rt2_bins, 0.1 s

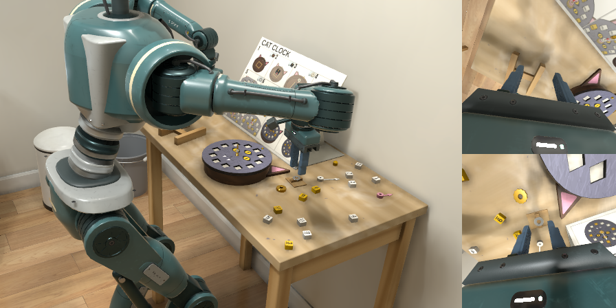R 442 -181 830, 0 0 -100, 17 99 1, 35. L 367 214 879, -1 0 -100, 42 -91 0, 60. Base. Camera -382 -1105 1519, 48 74 -47, 85 -53 4

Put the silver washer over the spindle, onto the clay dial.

0 127 128 122 128 128 128 174 128 128 128 128 128 128 116 128 128 128
